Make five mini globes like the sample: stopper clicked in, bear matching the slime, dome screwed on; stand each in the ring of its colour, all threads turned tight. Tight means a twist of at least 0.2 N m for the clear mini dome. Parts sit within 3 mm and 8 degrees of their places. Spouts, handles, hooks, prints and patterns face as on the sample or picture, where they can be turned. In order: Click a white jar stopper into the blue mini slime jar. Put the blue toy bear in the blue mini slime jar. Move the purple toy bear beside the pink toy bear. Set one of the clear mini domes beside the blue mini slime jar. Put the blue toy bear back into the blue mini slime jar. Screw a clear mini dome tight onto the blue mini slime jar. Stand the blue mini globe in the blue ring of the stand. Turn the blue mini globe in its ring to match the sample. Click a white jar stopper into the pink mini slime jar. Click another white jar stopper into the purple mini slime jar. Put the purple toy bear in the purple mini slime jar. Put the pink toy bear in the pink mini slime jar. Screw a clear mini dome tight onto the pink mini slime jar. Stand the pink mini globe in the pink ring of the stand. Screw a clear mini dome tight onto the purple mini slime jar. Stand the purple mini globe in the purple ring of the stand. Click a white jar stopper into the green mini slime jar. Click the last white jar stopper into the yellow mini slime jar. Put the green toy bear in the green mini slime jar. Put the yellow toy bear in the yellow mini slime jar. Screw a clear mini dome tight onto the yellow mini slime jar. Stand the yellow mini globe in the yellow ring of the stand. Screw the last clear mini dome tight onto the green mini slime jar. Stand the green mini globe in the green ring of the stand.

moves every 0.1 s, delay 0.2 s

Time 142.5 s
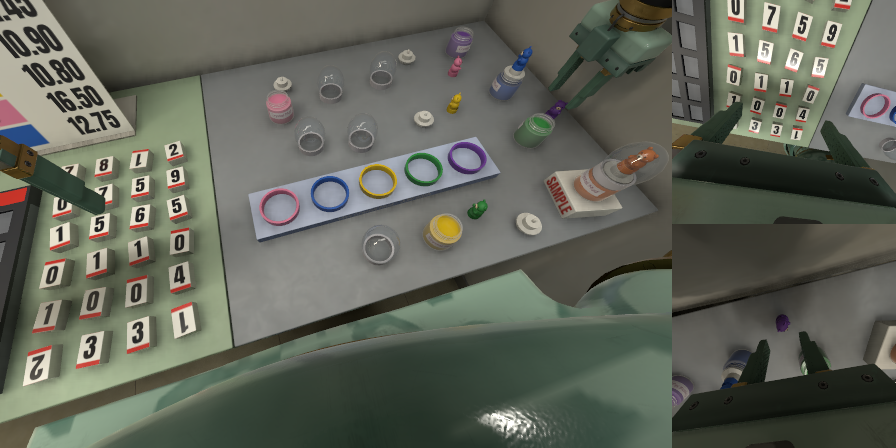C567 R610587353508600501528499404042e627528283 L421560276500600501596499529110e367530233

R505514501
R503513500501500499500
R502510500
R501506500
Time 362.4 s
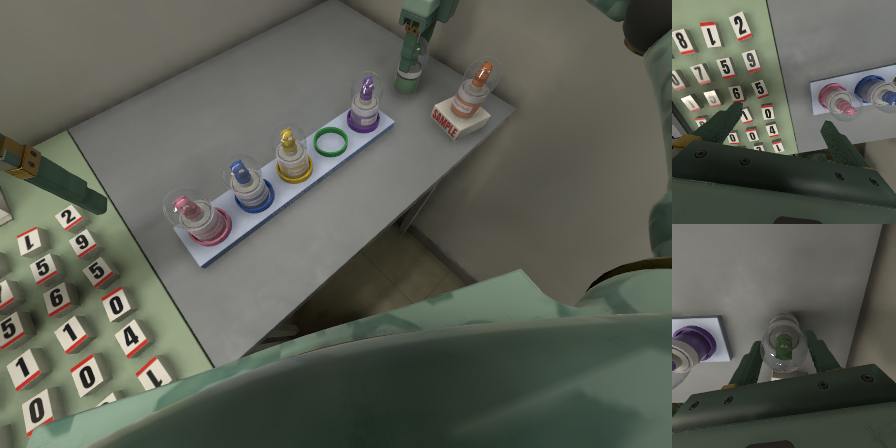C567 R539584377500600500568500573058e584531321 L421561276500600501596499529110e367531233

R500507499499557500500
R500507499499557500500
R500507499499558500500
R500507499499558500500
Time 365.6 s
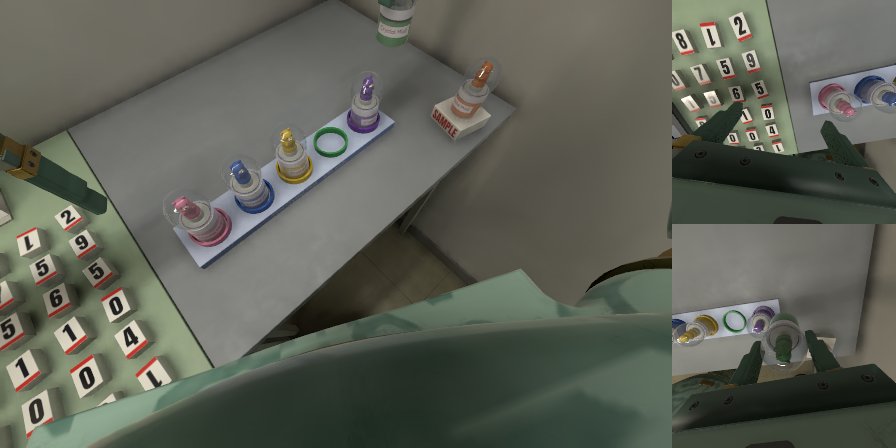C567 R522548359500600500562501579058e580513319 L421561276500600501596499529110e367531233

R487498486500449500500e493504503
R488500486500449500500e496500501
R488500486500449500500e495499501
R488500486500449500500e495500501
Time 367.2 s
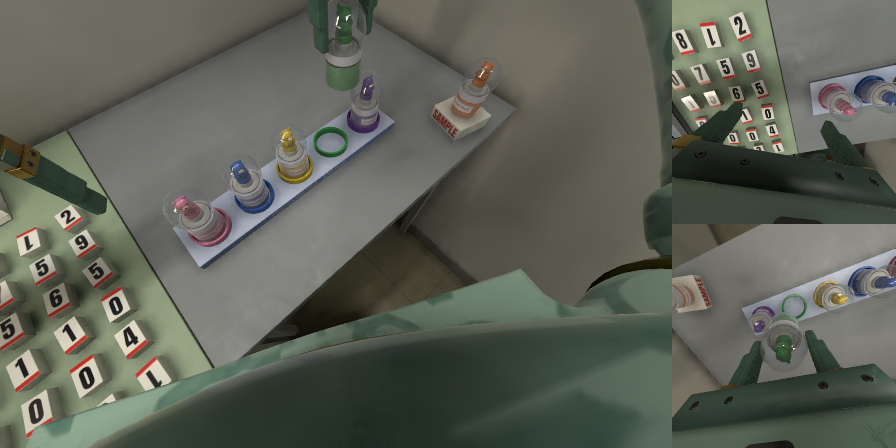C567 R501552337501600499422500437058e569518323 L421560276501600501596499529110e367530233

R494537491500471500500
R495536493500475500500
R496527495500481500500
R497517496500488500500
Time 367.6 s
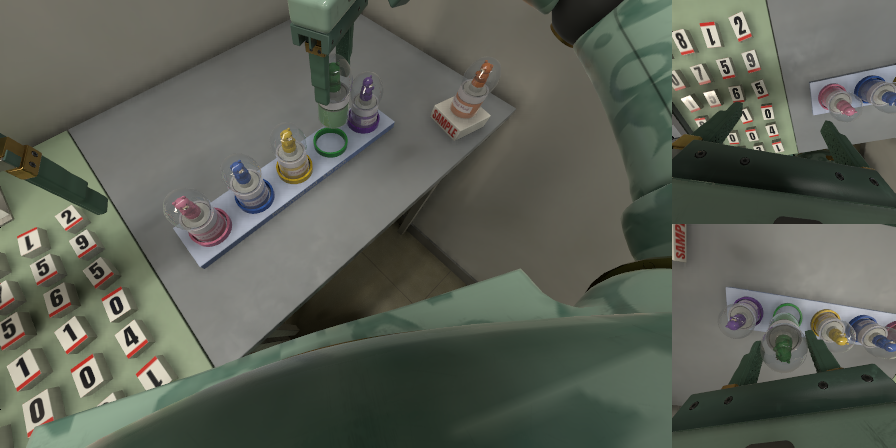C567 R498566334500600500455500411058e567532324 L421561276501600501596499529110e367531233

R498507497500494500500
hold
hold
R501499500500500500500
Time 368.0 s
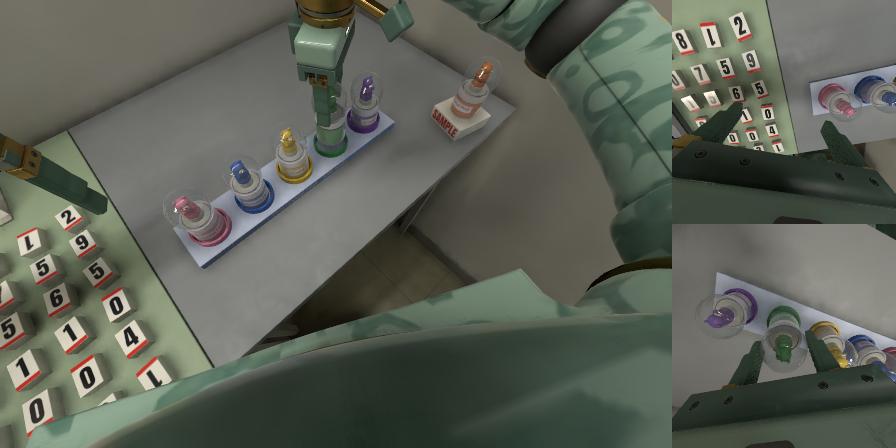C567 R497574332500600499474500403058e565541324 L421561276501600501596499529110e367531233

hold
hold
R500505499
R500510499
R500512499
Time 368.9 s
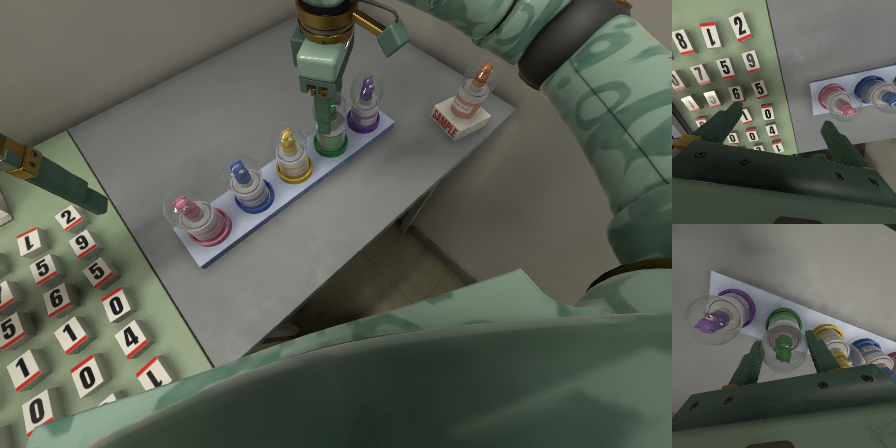C567 R497579332500600499475499403058e565545324 L421561276501600501596499529110e367531233

hold
hold
R500503500500504500500
R500506500500511500500
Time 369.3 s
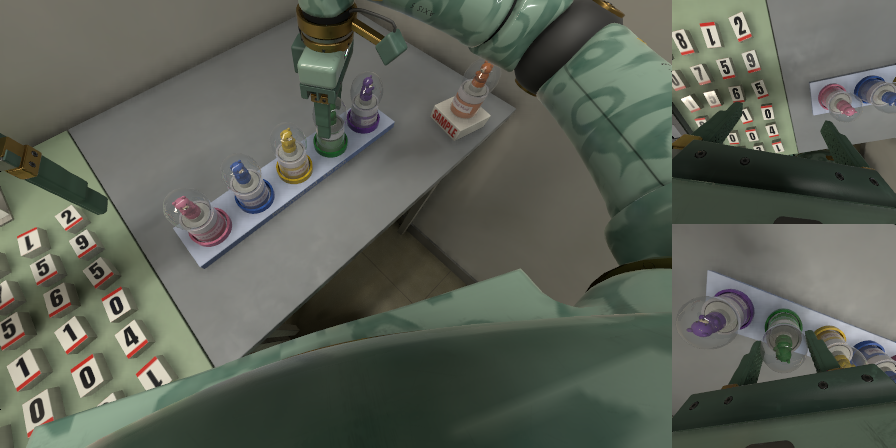C567 R497581332500600500474500403058e565546323 L421561276500600501596499529110e367531233

R501509500500525500500
R501509500500542500500
R501508500499553499500
R501508500499557499500
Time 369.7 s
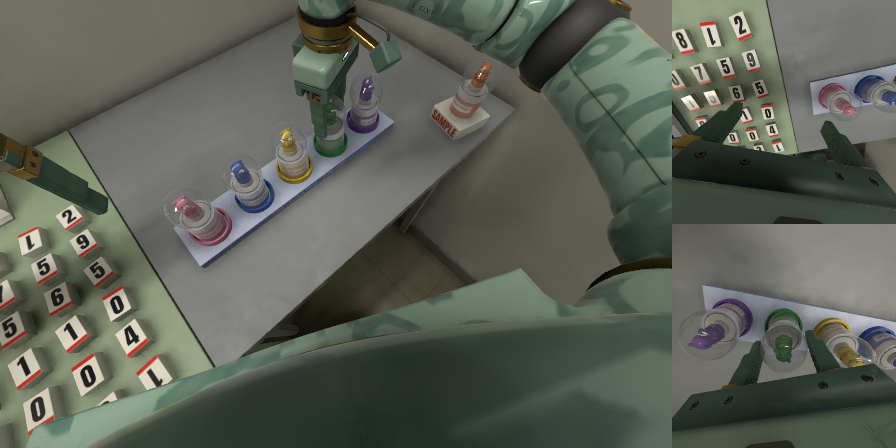C567 R497581333500600500458500409058e566545324 L420561276500600501596499529110e367531234

R500508499499558499500
R500508499499558500500
R500508499499557500500
R500508499499557500500
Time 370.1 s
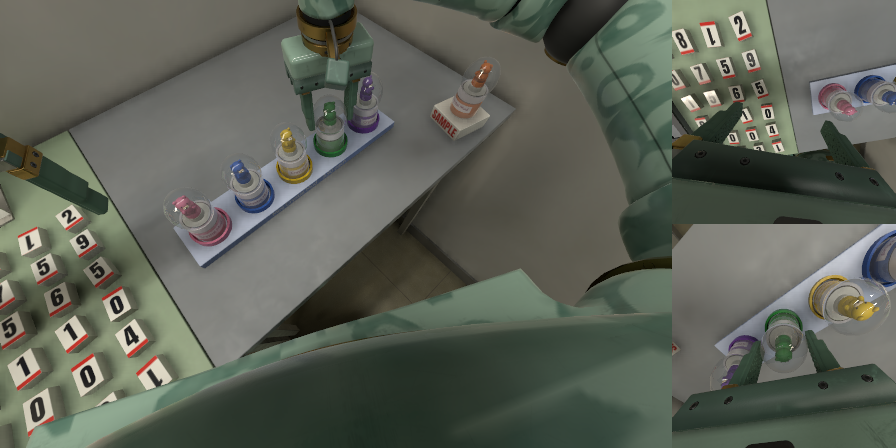C567 R496581333500600500403500475058e568537325 L420561276500600501596499529110e367531234

R501508499499558499500
R501507499499558499500
R500508499499558499500
R500508499499558500500
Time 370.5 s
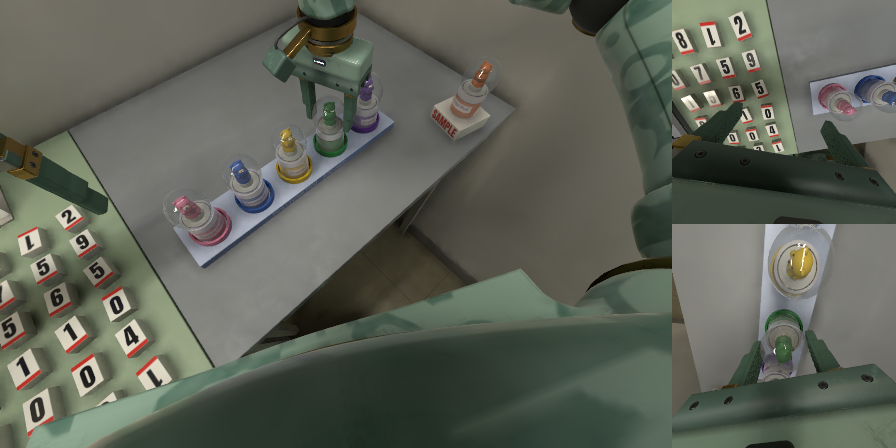C567 R497581333500600500416500553058e568529324 L420561276500600501596499529110e367531234

R501508499499557499500
R501508499499557499500
R500508499499553499500
R500508499499544500500
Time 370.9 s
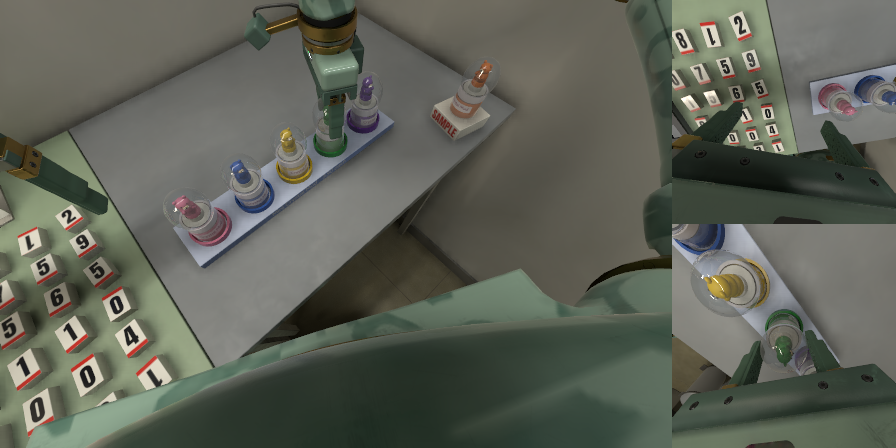C567 R497581333500600500481500598058e568521324 L420561276500600501596499529110e367531234

R500508499499538500500
R500508499499536500500
R501508499499536500500
R501508499499536500500
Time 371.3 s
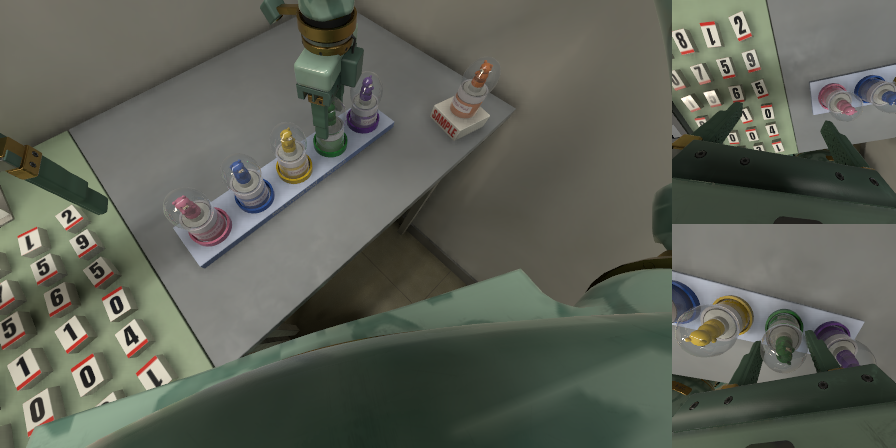C567 R496581333500600501542500591058e567515323 L420561276500600501596499529110e367531234

R500508499499531500500
R500500500500487500500
hold
hold
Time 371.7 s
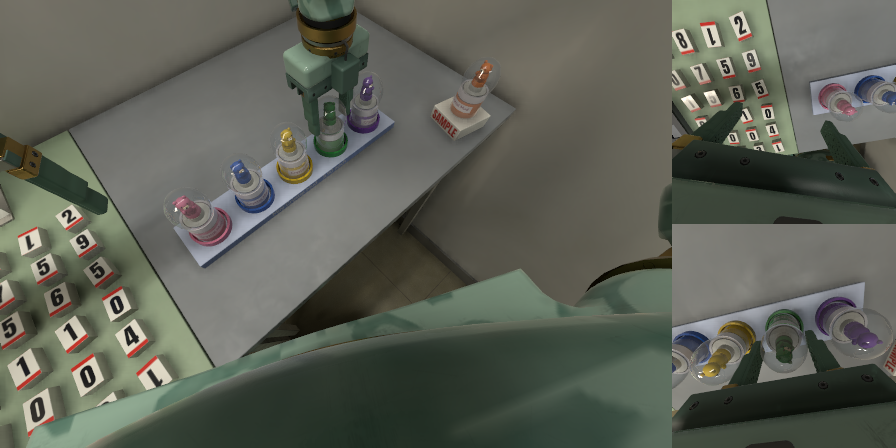C567 R496581333500600501574499567058e566510322 L421561276500600501596499529110e367531234

hold
hold
R501499499499485500500
R502499499499468500500
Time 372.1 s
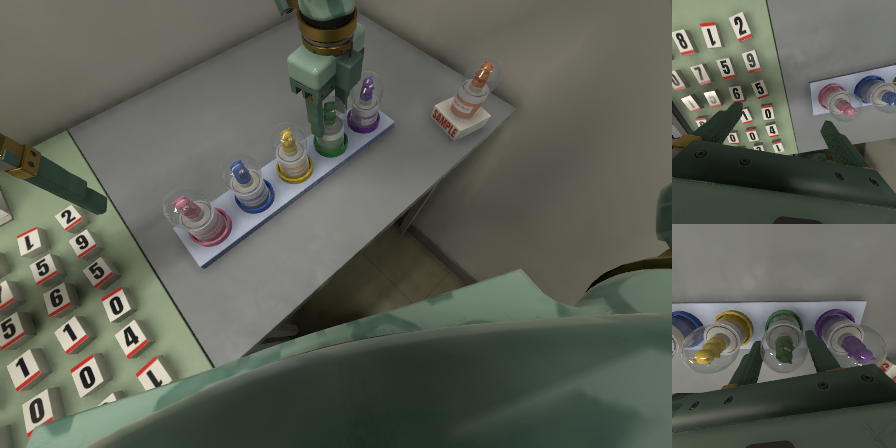C567 R497581333500600501559499581058e567512322 L421561276500600501596499529110e367531233

R502499499499456500500
R501499499500451500500
R500499500501449499500
R500500500501448500500
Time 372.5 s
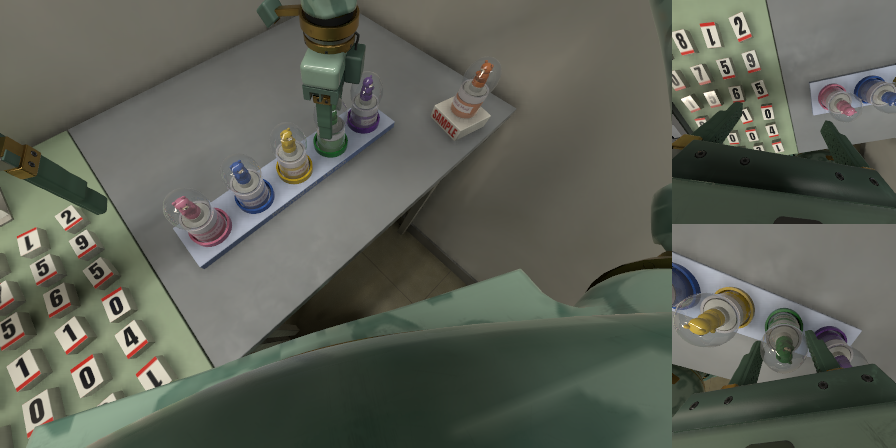C567 R497581332500600499515501599058e568516322 L421561276501600501596499529110e367531233

R500500500500448500500
R501500499500448500500
R501499499500449500500
R500499499500449500500
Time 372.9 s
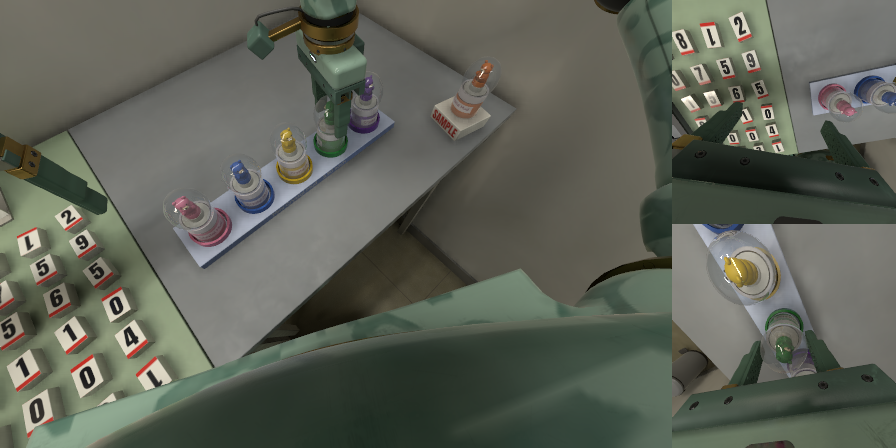C567 R497581332500600500443500582058e569523324 L421561276501600501596499529110e367531233

R500499499500448500500
R500500499500448500500
R501500499500448499500
R501500499500448499500
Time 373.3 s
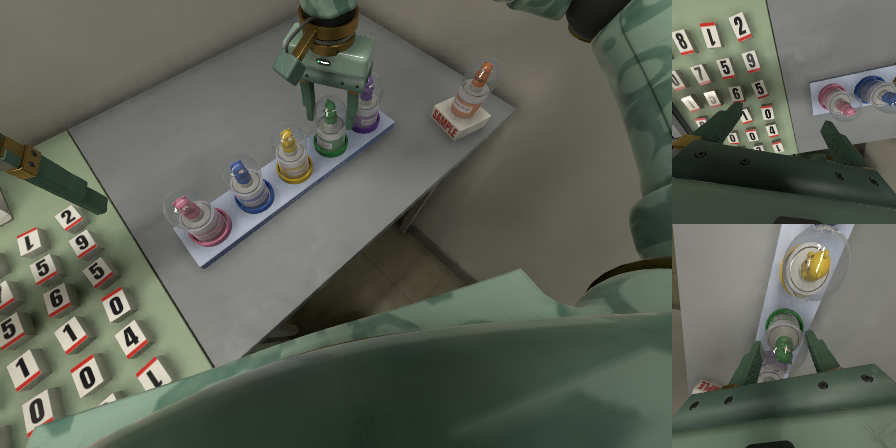C567 R497581332500600500402500522058e569530324 L421561276501600501596499529110e367531233

R501500499500448500500
R501499500500448500500
R500499500500448500500
R500499499500449500500
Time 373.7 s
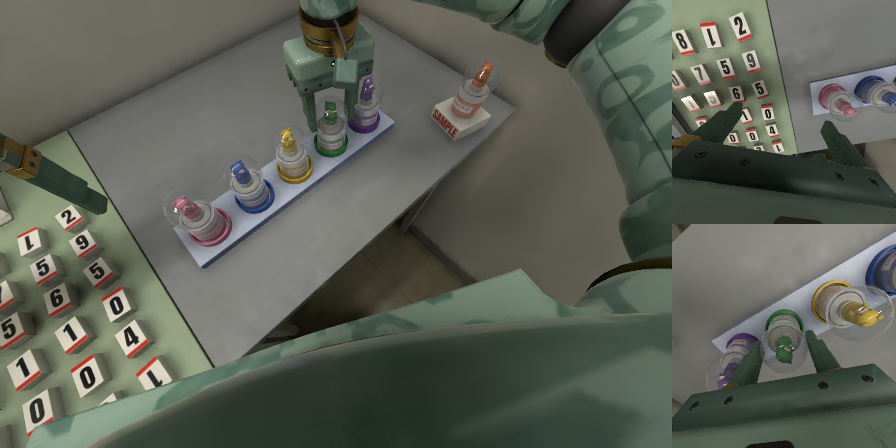C567 R497581332500600499409500457058e568537324 L421561276501600501596499529110e367531233

R500500499500454500500
R500500499500461500500
R500501500500476500500
hold
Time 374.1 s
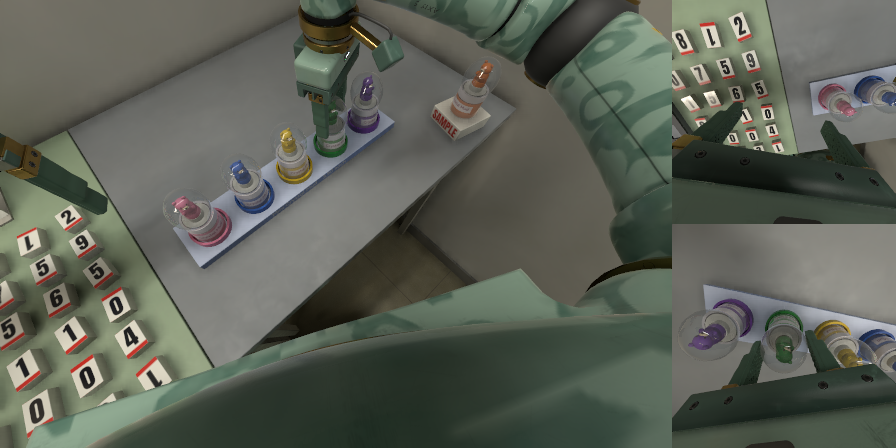C567 R497581332500600499460499408058e567543324 L421561276501600501596499529110e367531233

R501501499
hold
hold
R500499500
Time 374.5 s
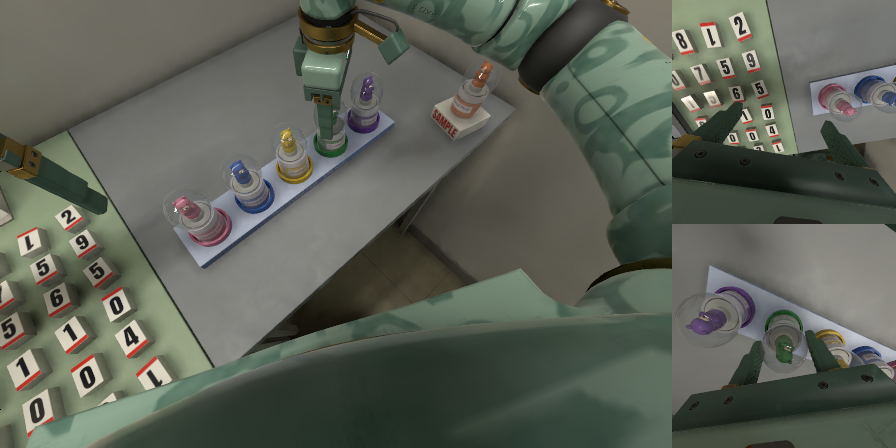C567 R497581332500600499480499402058e566545324 L421561276501600501596499529110e367531233

hold
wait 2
R500500499500500500513
hold
hold
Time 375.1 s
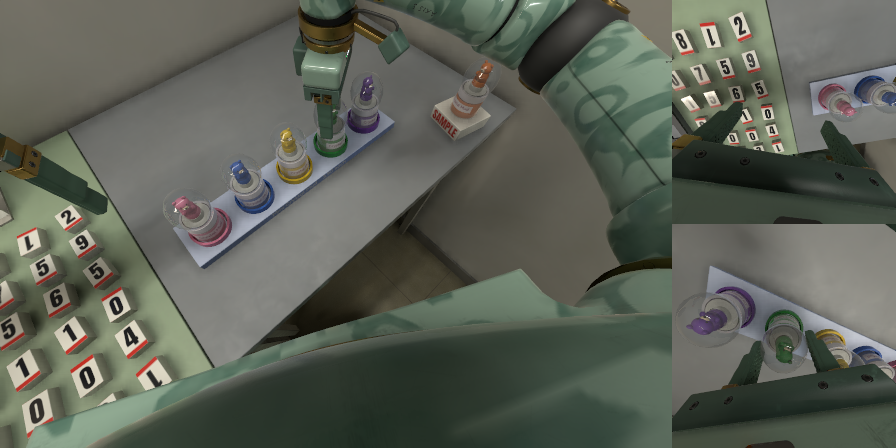C567 R497581332500600499480499402058e566545323 L421561276501600501596499529110e367531233

R501499499
hold
R500496500
R500492500
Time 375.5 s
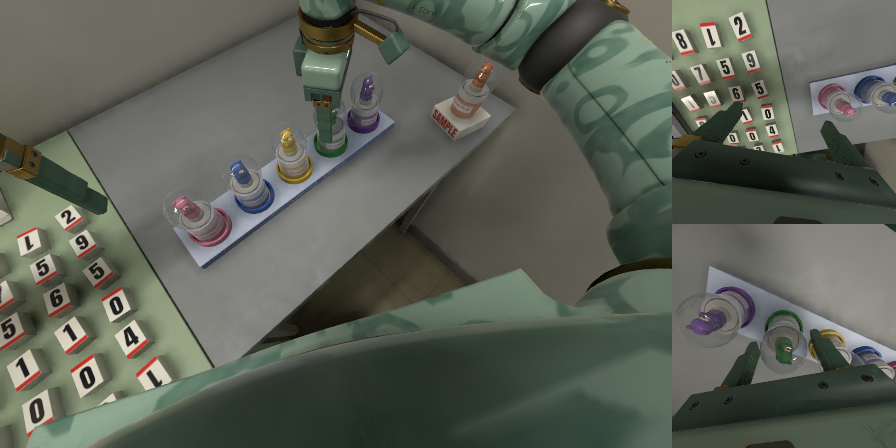C567 R497581332500600499480499402071e566545323 L421561276501600501596499529110e367531233

R500483499
R501475499501500500500
R500470500
R500468500
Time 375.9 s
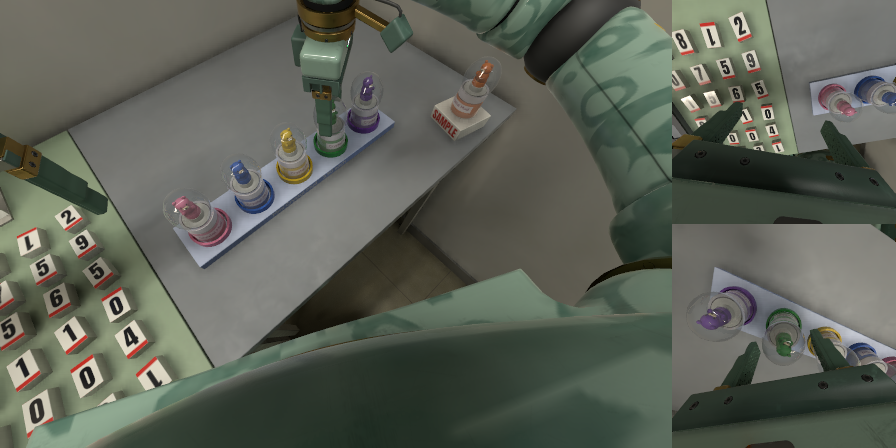C567 R497577332500600499480499402071e566542324 L421561276501600501596499529110e367531233

R500467500
R500469499
R500476499
R500483499
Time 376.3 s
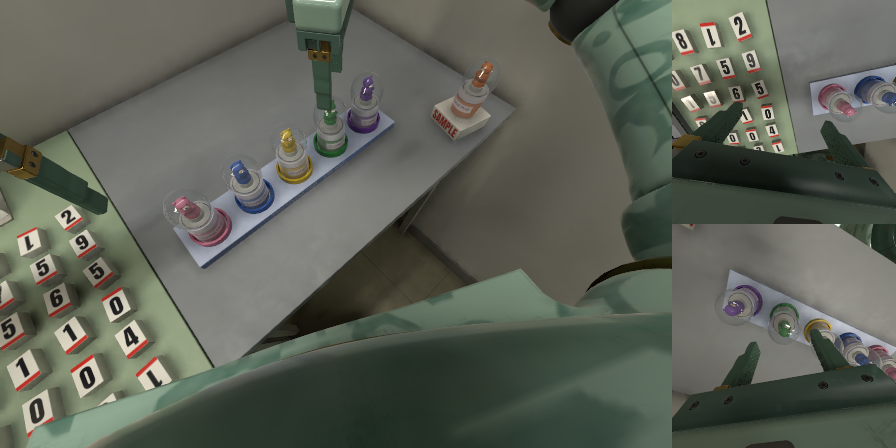C567 R497563332500600500480500402071e566531324 L421561276500600501596499529110e367531233

R501491500
hold
hold
hold
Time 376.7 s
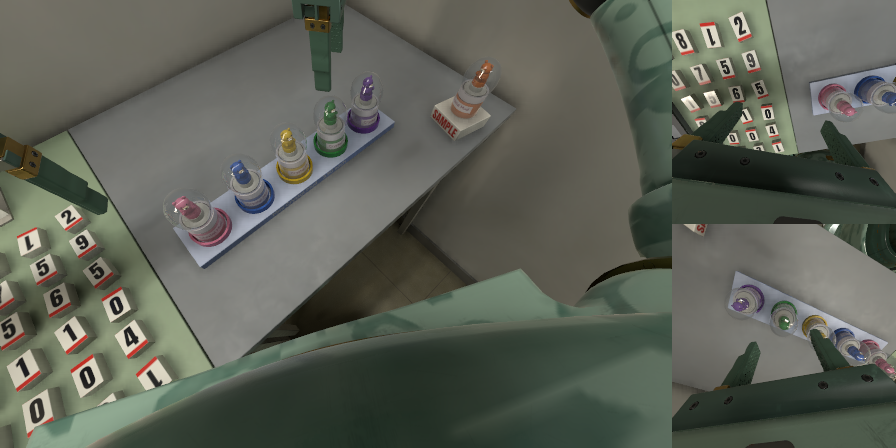C567 R497557332500600500480500402071e565525324 L421561276501600501596499529110e367531233

R500499499
hold
hold
hold
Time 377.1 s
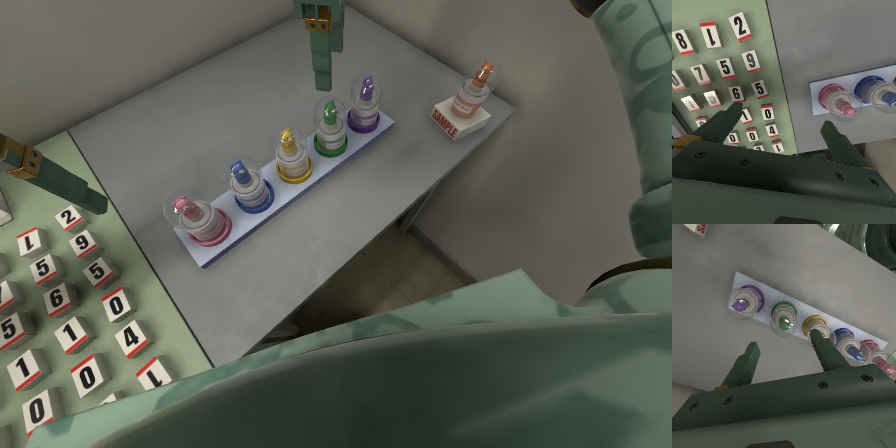C567 R497557332500600500480500402071e565525324 L421561276501600501596499529110e367531233

hold
hold
hold
hold
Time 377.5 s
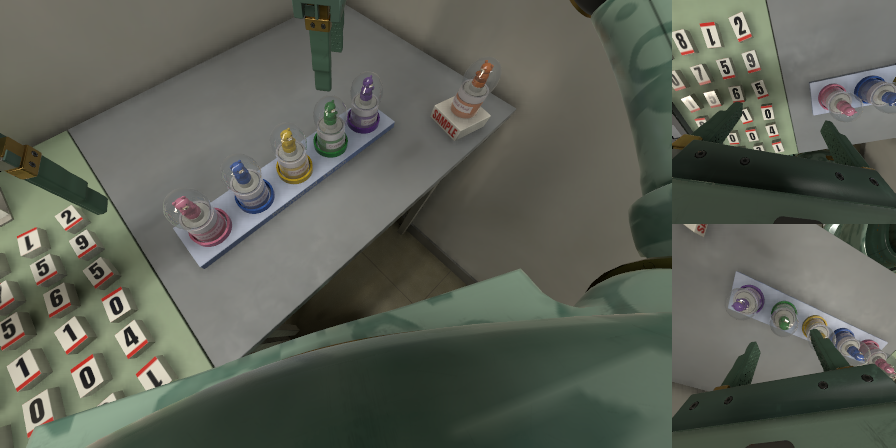C567 R497557332500600500480500402071e565525324 L421561276501600501596499529110e367531233

done
